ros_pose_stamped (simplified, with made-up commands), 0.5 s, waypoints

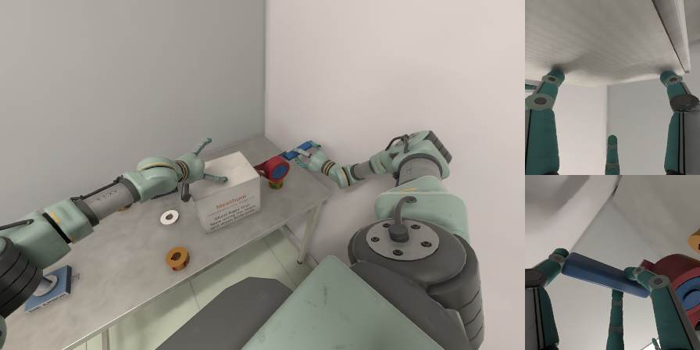R 514 -653 953, 99 -9 -10, 7 98 -19, 65, tips 0 -75 146, 19 17 149, -13 17 147. L 613 -264 1032, 47 -70 -54, 56 71 -43, 142, tips 0 82 147, 71 -40 147, -71 -41 147. Base. Head -41 43. Camera 85 -59 1483, 55 -48 -69, -66 -75 0
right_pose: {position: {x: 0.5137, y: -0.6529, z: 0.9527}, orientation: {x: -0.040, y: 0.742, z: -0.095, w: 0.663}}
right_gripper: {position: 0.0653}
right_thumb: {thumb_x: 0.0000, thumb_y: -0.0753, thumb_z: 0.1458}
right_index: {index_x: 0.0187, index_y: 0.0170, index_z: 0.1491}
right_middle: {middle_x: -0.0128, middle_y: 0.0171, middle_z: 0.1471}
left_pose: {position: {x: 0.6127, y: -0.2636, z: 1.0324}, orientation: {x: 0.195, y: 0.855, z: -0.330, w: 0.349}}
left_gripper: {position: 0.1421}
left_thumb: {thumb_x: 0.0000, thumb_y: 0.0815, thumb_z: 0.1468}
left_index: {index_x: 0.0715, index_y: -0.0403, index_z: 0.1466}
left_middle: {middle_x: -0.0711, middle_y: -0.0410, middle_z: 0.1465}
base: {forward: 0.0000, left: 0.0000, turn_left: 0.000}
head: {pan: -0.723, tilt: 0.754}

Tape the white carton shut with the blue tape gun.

right_pose: {position: {x: 0.5148, y: -0.6486, z: 0.9527}, orientation: {x: -0.042, y: 0.739, z: -0.091, w: 0.666}}
right_gripper: {position: 0.0501}
right_thumb: {thumb_x: 0.0010, thumb_y: -0.0587, thumb_z: 0.1500}
right_index: {index_x: -0.0180, index_y: 0.0033, index_z: 0.1271}
right_middle: {middle_x: 0.0158, middle_y: -0.0020, middle_z: 0.1264}
left_pose: {position: {x: 0.6129, y: -0.2624, z: 1.0238}, orientation: {x: 0.197, y: 0.856, z: -0.333, w: 0.341}}
left_thumb: {thumb_x: 0.0000, thumb_y: 0.0875, thumb_z: 0.1438}
left_index: {index_x: 0.0814, index_y: -0.0403, index_z: 0.1426}
base: {forward: 0.0002, left: 0.0003, turn_left: 0.000}
